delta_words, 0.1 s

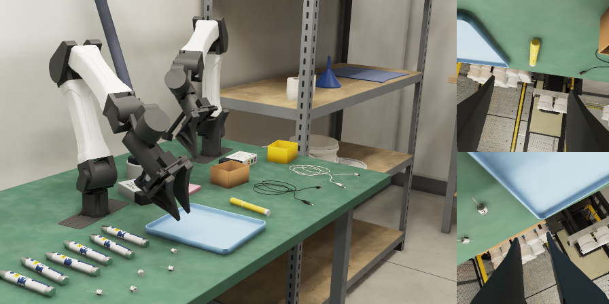R -87 504 1272, 65 70 -30, 64 -28 72, 28. L -47 467 1614, 49 68 -54, 73 2 68, 75. Camera 582, 1 28 96, 100 -3 0

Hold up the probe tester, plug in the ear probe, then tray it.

R left 7 down 4 near 6 cw 1 tipleft 4 open 1 L left 39 down 8 near 24 tipaway 2 cw 2
